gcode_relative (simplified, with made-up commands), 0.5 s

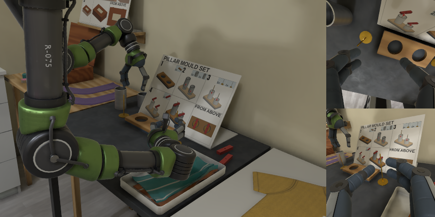R 492 -67 952, 79 61 0, 61 -79 0, 20, tips 0 -19 145, 12 18 147, -12 18 146. L 592 293 963, -1 1 -100, 32 -95 -1, 71, tips 0 45 145, 12 -44 147, -12 -44 146. Base. Camera -129 -767 1394, 59 71 -39, 78 -63 5

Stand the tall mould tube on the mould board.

T1 G91 G1 X0.1 Y0.7 Z0.0
T2 G91 G1 X-7.5 Y55.3 Z-2.4 A-0.4 B-0.6 C2.4 S72.0
